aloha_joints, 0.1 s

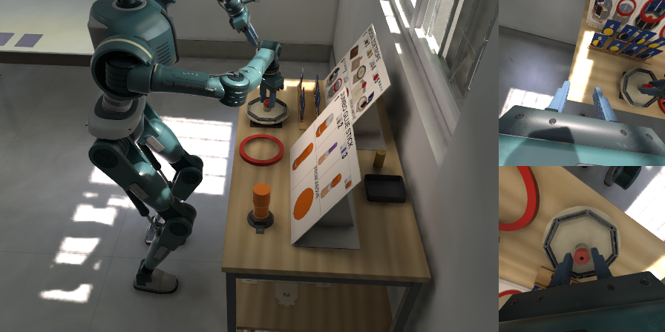R joints 80 1 -92 74 -99 85 -149, 458 71 73, 1 0 -100, -69 73 0, 35. L joints 75 83 -71 138 -113 77 56, 398 307 192, 49 1 -87, 1 -100 -1, 44. Torso joints 386. Base. Camera 443 -1404 1087, -2 74 -67, 100 4 2
[1.304, 1.456, -1.240, 2.403, -1.970, 1.348, 0.980, 0.40, 1.398, 0.009, -1.600, 1.290, -1.733, 1.489, -2.607, 0.32, 0.386, 0.000, 0.000, 0.000]

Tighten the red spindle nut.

[1.304, 1.457, -1.240, 2.403, -1.970, 1.348, 0.980, 0.40, 1.392, 0.008, -1.592, 1.290, -1.742, 1.497, -2.319, 0.21, 0.386, 0.000, 0.000, 0.000]
